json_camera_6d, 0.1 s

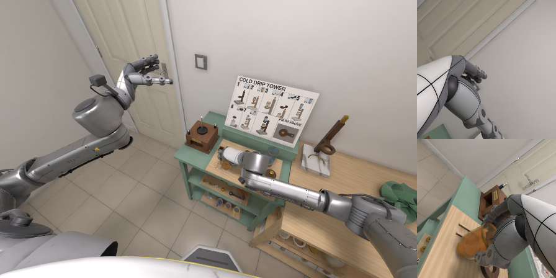R 97 118 790, 1 38 93, -78 -57 24, 48, tips 13 18 134, 25 81 136, 7 82 135, -11 44 64. L -150 -222 473, 86 -38 33, 50 73 -46, 104, tips 9 10 133, 25 -112 135, 7 -113 135, -11 -113 131. Base. Camera 749, 0 -66 -75
{"right": {"position": [0.097, 0.118, 0.790], "rotation": [-0.623, 0.727, -0.289, -0.782, -0.573, 0.245], "gripper": 0.048, "thumb": [0.013, 0.018, 0.134], "index": [0.025, 0.081, 0.136], "middle": [0.007, 0.082, 0.135], "ring": [-0.011, 0.044, 0.064]}, "left": {"position": [-0.150, -0.222, 0.473], "rotation": [0.063, -0.565, -0.823, 0.498, 0.732, -0.465], "gripper": 0.104, "thumb": [0.009, 0.010, 0.133], "index": [0.025, -0.112, 0.135], "middle": [0.007, -0.113, 0.135], "ring": [-0.011, -0.113, 0.131]}, "base": [0.000, 0.000, 0.000]}

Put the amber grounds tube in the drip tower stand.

{"right": {"position": [0.097, 0.109, 0.780], "rotation": [-0.629, 0.723, -0.286, -0.777, -0.577, 0.251], "gripper": 0.033, "thumb": [0.014, 0.034, 0.132], "index": [0.024, 0.074, 0.134], "middle": [0.007, 0.075, 0.134], "ring": [-0.011, 0.045, 0.062]}, "left": {"position": [-0.150, -0.222, 0.473], "rotation": [0.064, -0.564, -0.823, 0.498, 0.733, -0.463], "gripper": 0.104, "thumb": [0.009, 0.010, 0.133], "index": [0.025, -0.112, 0.135], "middle": [0.007, -0.113, 0.135], "ring": [-0.011, -0.113, 0.131]}, "base": [0.000, 0.000, 0.000]}
